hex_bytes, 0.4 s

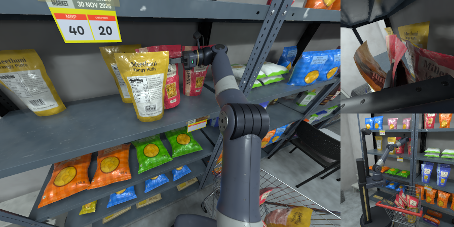R -15 127 550, -99 11 0, 0 0 100, 2. Base. Head 13 38. Camera 1616, 0 61 79, 100 0 0

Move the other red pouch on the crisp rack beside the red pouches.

7A9802808800800800FFF800800800800800
